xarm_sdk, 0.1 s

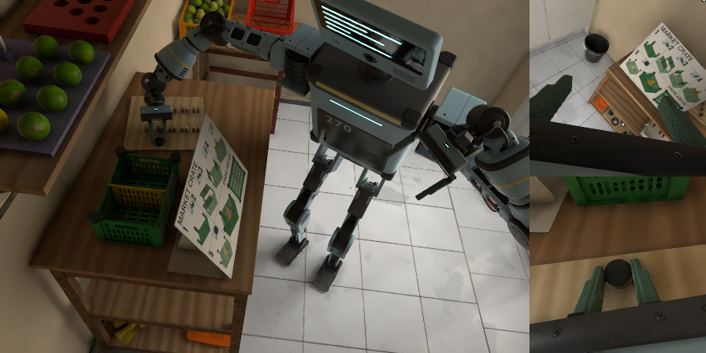R 369 -610 28, 56 57 -61, 71 -70 0, 33. L 366 209 444, 66 -45 -61, -42 -88 20, 110. Base. Camera 1094 221 1145, -57 -29 -77, -56 82 10
right.set_servo_cartesian([369.5, -609.7, 28.2, 179.8, -52.7, 45.6])
right.set_gripper_position(254)
left.set_servo_cartesian([365.5, 208.8, 443.6, 161.4, -50.2, -10.8])
left.set_gripper_position(850)
base.move(0.0, 0.0, 0.0)

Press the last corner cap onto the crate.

right.set_servo_cartesian([369.6, -608.7, 41.2, 179.8, -52.7, 45.6])
right.set_gripper_position(1)
left.set_servo_cartesian([365.5, 208.9, 443.6, 161.4, -50.2, -10.8])
